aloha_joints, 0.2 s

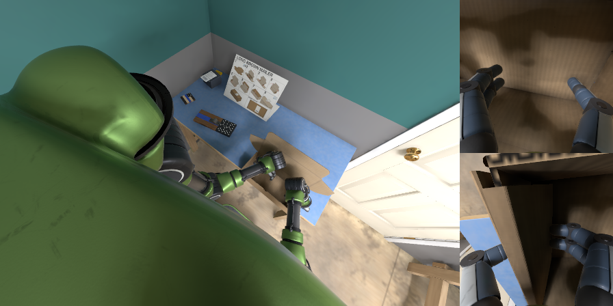R joints -24 -4 89 -40 -101 -66, 406 -162 874, 5 -5 -100, 3 100 -5, 26, tips 0 -17 125, 12 26 130, -12 26 130. L joints -26 2 85 -27 -97 -67, 446 75 881, 3 -20 -98, 4 98 -20, 104, tips 0 61 145, 12 -61 146, -12 -60 147. Torso joints 794. Base. Camera 77 39 1778, 34 28 -90, 64 -77 0
[-0.447, 0.043, 1.492, -0.474, -1.698, -1.171, 0.83, 0.000, 0.061, 0.145, 0.012, -0.061, 0.146, -0.012, -0.060, 0.147, -0.419, -0.075, 1.560, -0.698, -1.769, -1.144, 0.21, 0.000, -0.017, 0.125, 0.012, 0.026, 0.130, -0.012, 0.026, 0.130, 0.794, 0.000, 0.000, 0.000]

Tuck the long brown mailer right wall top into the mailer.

[-0.420, 0.031, 1.481, -0.431, -1.647, -1.186, 0.85, 0.000, 0.064, 0.145, 0.012, -0.061, 0.146, -0.012, -0.060, 0.147, -0.412, -0.075, 1.561, -0.700, -1.767, -1.151, 0.08, 0.000, -0.013, 0.124, 0.012, 0.015, 0.127, -0.012, 0.015, 0.127, 0.793, 0.000, 0.000, 0.000]
